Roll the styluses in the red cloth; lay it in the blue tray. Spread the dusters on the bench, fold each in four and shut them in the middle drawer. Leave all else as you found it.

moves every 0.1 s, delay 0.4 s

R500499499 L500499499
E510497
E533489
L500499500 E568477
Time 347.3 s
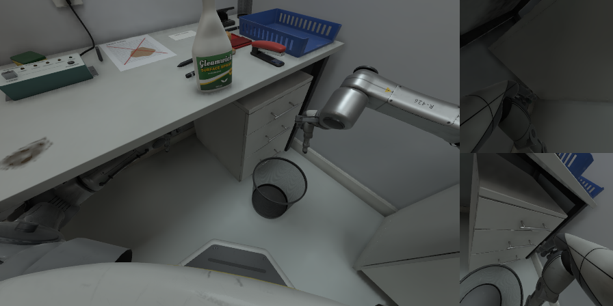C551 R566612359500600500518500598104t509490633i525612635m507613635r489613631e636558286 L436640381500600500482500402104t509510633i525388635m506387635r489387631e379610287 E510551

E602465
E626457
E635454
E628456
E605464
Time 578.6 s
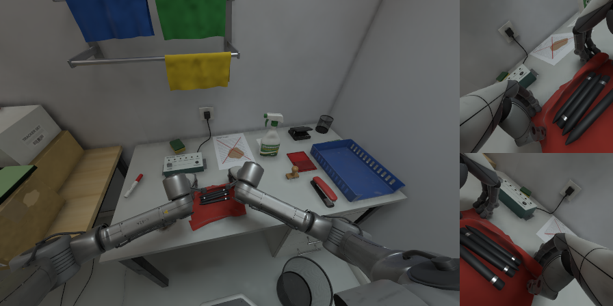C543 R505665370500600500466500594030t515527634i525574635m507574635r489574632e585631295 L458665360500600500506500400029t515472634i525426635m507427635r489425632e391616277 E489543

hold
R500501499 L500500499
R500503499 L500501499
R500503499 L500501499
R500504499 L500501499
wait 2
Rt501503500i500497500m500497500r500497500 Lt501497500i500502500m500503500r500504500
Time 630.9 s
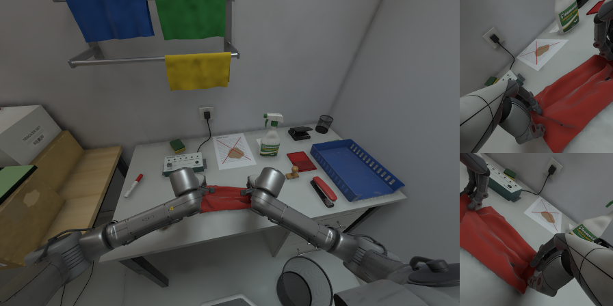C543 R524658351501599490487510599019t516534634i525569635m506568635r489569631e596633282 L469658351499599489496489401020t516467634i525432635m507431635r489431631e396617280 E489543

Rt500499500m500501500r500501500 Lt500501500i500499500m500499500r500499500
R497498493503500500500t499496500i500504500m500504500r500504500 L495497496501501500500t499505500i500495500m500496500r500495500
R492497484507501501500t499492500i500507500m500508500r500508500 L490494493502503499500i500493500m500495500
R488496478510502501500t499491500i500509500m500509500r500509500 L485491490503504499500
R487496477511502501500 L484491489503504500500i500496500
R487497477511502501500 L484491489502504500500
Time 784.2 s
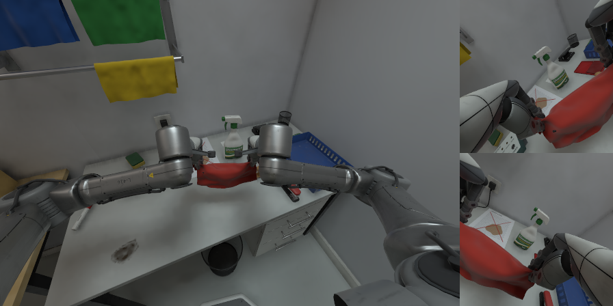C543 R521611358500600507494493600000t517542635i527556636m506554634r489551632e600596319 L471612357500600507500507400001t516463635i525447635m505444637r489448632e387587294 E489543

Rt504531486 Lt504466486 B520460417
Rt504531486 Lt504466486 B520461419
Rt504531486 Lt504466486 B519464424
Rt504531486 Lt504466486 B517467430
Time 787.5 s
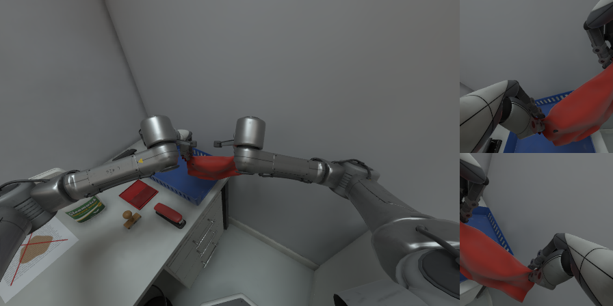C543 R507613369500600507500493600000t517542635i527556636m506555634r489551632e590598325 L458614371501600507492507401001t516463635i525447635m505444637r489448632e383584294 E489543

R476502519501503501500t504531486 L475501525501503500500t504466485
R476502519501503500500t504531486 L476501525501504500500t504466485
R476503519501503500500t504530486 L475502525501504500500t504466485
R475503520501504501500t504530486 L475502525501503500500t504466486
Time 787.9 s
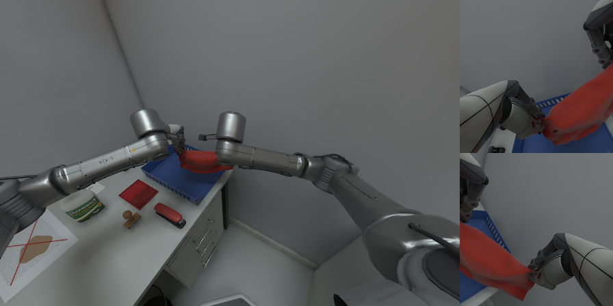C543 R497615377501600506505494600000t517542635i527556636m506555634r489551632e578597330 L448615381501600507488507401001t516463635i525447635m505444637r489448632e379581293 E489543

R475503520501504501500t504531486 L476502525501503500500t504466486
R478506517501504500500t504531486 L479504524500503500500t504466486
R482511512501505500500t504531486 L484511520500505500500t504466485
R486518507501506501500t504530486 L488518517501506500500t504466485
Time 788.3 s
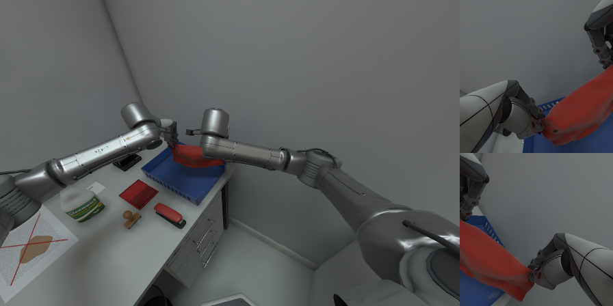C543 R487617385502600506510493599000t517542635i527556636m506554634r489551632e567595333 L437617392501600506483507402001t516463635i525447635m505444637r489448632e378578293 E489543

R488521505501506501500t504530486e482505497 L490521516501506500500t504466485
R488522505501506501500t504530486e481504497 L490521516501506500500t504466485
R487521505500506500500t504530486e479504496 L490521515501507500500t504466485
R489518503500506500500t504530486e481504496 L491518513501506500500t504466485
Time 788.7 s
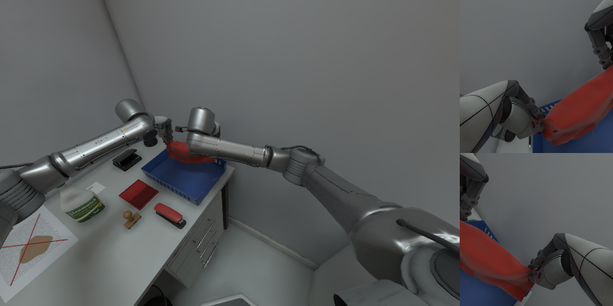C543 R478620392502600506516493598000t517542635i527556636m506555634r489551632e556593334 L429621402502600506477506403001t516463635i525447635m505444637r489448632e380576295 E489543

R494509501t504530486 Lt504466485
Rt504530486 L500501501t504466485
R502498499t504530486 Lt504466485
Rt504530486 Lt504466485
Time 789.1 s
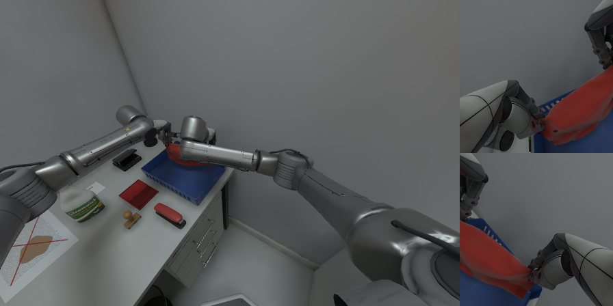C543 R473630394502600506525494597000t517542635i527556636m506554634r489551632e548595333 L425630409503600506468507406001t516463635i525447635m505444637r489448632e384578298 E489543

Rt504530486 Lt504466485
Rt504530486 Lt504466485
R502499500t504530486 L502499499t504466485
R503499500t504530486 L503499499t504466485
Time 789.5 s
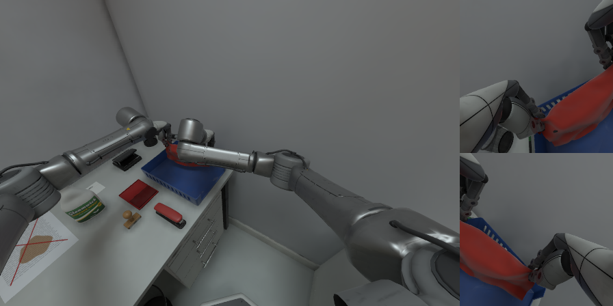C543 R471631395502600506527493596000t517542635i527556636m506554634r489551632e545596333 L424631410503600507467507406001t516463635i525447635m505444637r489448632e386578299 E489543

Rt504530486 Lt504466485
Rt504530486 Lt504466485
Rt504530486 Lt504466485
Rt504530486 Lt504466485
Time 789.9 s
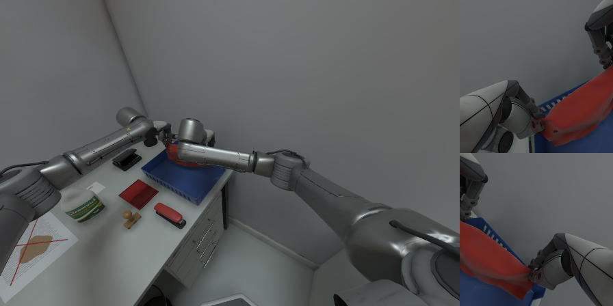C543 R472631395502600506527493596000t517542635i527556636m506554634r489551632e546596332 L424631410503600507467507406001t516463635i525447635m505444637r489448632e386578299 E489543

Rt504530486 Lt504466485
Rt504530486 Lt504466485
R501500499t504530486 L501500499t504466485
R502505500t504530486 L502505501t504466485
